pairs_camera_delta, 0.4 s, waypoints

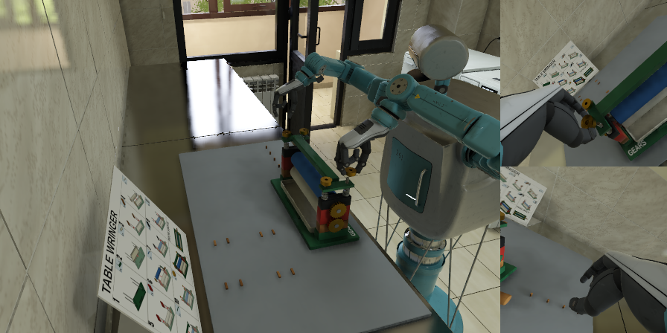R 125 -200 1397, -10 96 27, -99 -7 -10, 21, tips 15 22 124, 15 72 126, 6 43 74. L 254 8 924, 2 87 50, 97 -14 21, 12, tips 15 -28 124, 16 -66 125, 7 -44 63. Base. Camera 713, -2 -87 -50

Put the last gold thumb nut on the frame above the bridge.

R: position x=+0 y=+0 z=-1 grip=+1 thumb thumb_x=+0 thumb_y=+0 thumb_z=+0 middle middle_x=+0 middle_y=+0 middle_z=+0 | L: position x=-1 y=+1 z=+10 rotation rx=-0.1 ry=+0.6 rz=-1.1 grip=-12 thumb thumb_x=+1 thumb_y=-11 thumb_z=-3 index index_x=+1 index_y=+11 index_z=-3 middle middle_x=+0 middle_y=+0 middle_z=+0 | base forward=+0 left=+0 turn_left=+0.0
